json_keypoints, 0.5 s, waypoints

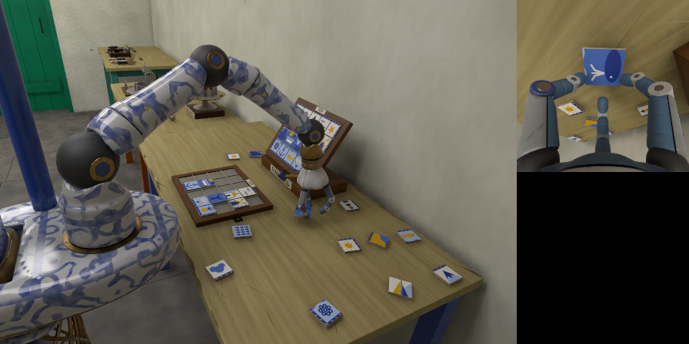R 639 16 49, 11 -10 -99, 93 35 7, 47, tips 0 -35 146, 29 20 146, -21 12 144. Base. Camera 91 -673 626, 40 79 -47, 90 -43 4
{"arm": {"points": [625.6, 28.2, 167.8, 607.6, 4.5, 46.8, 670.1, 28.2, 51.4], "thumb": [0.0, -35.3, 146.4], "index": [29.3, 19.8, 146.3], "middle": [-20.6, 11.8, 143.6]}, "base": [0.0, 0.0, 0.000]}

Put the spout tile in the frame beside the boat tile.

{"arm": {"points": [559.9, 93.9, 181.1, 562.9, 70.3, 60.6, 594.0, 111.7, 64.5], "thumb": [0.0, -26.2, 144.2], "index": [21.8, 7.4, 143.2], "middle": [-19.6, 11.3, 142.8]}, "base": [0.1, -0.1, 0.000]}
